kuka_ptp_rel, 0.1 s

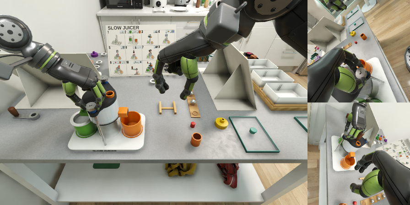R joints 100 36 -60 113 96 -86 27, 387 -44 1128, 0 -1 -100, 57 82 -1, 35, tips 15 22 125, 24 72 126, 7 72 125, -10 40 66, -22 39 60. L joints 118 58 -105 103 130 -66 -42, 433 187 1039, 1 -1 -100, -14 99 -1, 18, tips 17 -31 123, 23 -66 126, 4 -62 125, -10 -43 56, -22 -42 51. Torso joints 361. Base. Head 0 41. Camera 108 2 1338, 75 0 -66, 0 -100 0

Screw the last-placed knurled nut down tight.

R: GRIP(35.1)
L: PTP_REL {A1 -1.08, A2 -0.89, A3 0.97, A4 -1.55, A5 1.24, A6 -2.00, A7 -3.82}
L: GRIP(3.4)
